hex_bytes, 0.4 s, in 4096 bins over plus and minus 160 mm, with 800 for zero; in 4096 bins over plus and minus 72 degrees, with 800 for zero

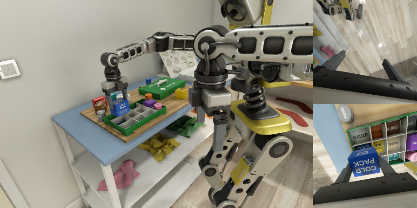R -212 375 802, 1 100 0, 69 -1 72, 72. L 105 272 385, 0 100 0, 10 0 -100, 110. Base. Camera 519, -4 44 90, 100 9 0

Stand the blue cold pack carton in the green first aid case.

7F97DD9318008008005EF800800800800800800000800800800
